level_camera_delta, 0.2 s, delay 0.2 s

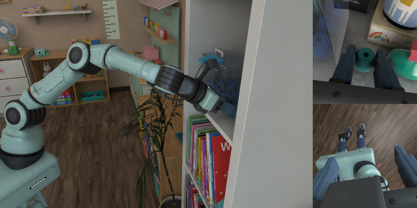R -414 192 279, 0 100 0, -54 0 -84, 94. L 216 334 614, 84 50 19, 21 0 -98, 33. Camera 359, -2 45 89, 100 3 0

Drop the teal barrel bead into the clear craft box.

L467475496500500498486
